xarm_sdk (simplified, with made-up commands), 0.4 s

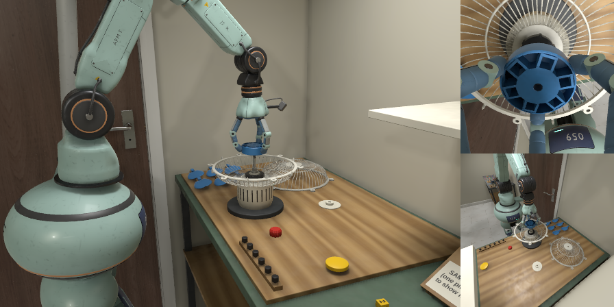R 435 31 210, 2 0 -100, -69 -73 -1, 67, tips 0 -41 146, 37 21 146, -35 20 146. Base. Camera 19 -992 494, 31 91 -27, 94 -33 -3
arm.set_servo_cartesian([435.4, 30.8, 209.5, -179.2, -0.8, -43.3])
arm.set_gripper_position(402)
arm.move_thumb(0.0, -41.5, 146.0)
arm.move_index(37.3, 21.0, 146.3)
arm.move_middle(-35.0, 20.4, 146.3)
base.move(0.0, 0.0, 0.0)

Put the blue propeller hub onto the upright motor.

arm.set_servo_cartesian([435.6, 31.5, 187.6, -178.5, -1.2, -43.8])
arm.set_gripper_position(315)
arm.move_thumb(0.0, -19.7, 139.3)
arm.move_index(9.9, 3.5, 135.4)
arm.move_middle(-8.2, 4.6, 135.6)
base.move(-0.1, -0.1, 0.0)
